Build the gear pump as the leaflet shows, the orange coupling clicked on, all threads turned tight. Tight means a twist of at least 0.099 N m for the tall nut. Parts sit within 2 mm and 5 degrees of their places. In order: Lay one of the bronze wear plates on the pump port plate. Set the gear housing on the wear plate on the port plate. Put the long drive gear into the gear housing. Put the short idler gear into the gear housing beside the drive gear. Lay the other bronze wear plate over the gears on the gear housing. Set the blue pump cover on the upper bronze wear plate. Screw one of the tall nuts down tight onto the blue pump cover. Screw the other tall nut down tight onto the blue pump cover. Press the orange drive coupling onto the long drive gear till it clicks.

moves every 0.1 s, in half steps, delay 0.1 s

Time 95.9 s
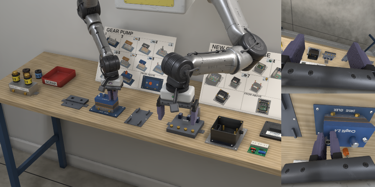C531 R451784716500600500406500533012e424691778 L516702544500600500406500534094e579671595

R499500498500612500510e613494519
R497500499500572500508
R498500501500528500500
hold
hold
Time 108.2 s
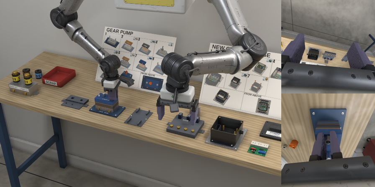C531 R451784716500600500462500408012e397692758 L516702544500600500406500534094e579670595

R501500497500622500500
R501500497500620500500
R499500498500604500500
R499500498500586500500
R499500498500576500500
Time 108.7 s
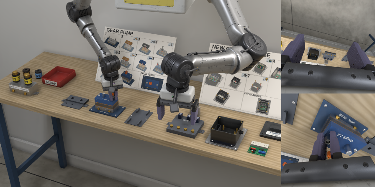C531 R451784716500600500401500483012e413692772 L516702544500600500406500534094e578670595

R499500498500576500500
R499500498500576500500e562498525
R499500498500570500500
R499500498500546500500
hold
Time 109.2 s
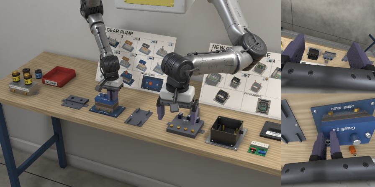C531 R451784716500600500410500544012e428691779 L516702544500600500406500534094e579670595

hold
R499500498500504500510
R499500498500504500509
hold
hold
hold
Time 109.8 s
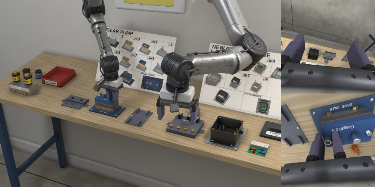C531 R450784716500600500412500548022e431691780 L516702544500600500406500534094e579670595

R503500501500500500500
hold
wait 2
R499482504500496500500
R499466509500488500503
R496470529500466500500
